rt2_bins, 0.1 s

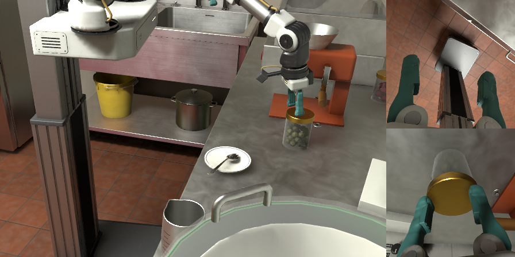R 592 -171 1046, 17 4 -99, -26 96 0, 44. L 329 271 1223, 14 2 -99, 17 -99 0, 72. Camera 411 -1220 1533, -8 87 -48, 99 10 3

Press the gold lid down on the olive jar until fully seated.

0 128 128 125 128 128 128 99 128 128 128 128 128 128 0
